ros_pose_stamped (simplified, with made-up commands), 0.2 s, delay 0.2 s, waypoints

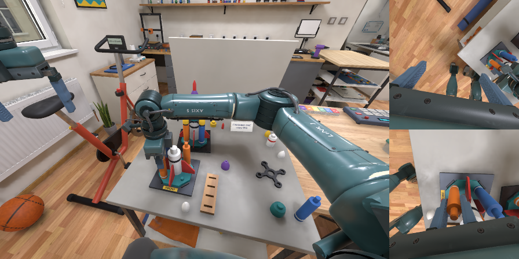R 451 -17 107, 0 1 -100, 96 -26 -1, 25. L 486 218 324, 0 0 -100, 0 -100 0, 110. Base. Camera 112 -26 492, 75 -24 -62, -30 -95 0
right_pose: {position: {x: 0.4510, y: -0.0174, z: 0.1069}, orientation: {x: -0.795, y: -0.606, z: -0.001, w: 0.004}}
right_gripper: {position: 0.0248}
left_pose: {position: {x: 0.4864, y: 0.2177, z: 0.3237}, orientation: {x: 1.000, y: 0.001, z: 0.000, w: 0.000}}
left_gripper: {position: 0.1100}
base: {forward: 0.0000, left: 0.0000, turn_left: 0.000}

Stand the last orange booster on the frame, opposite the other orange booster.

right_pose: {position: {x: 0.4509, y: -0.0174, z: 0.1059}, orientation: {x: -0.796, y: -0.606, z: 0.000, w: -0.002}}
right_gripper: {position: 0.0014}
base: {forward: 0.0003, left: -0.0003, turn_left: 0.001}
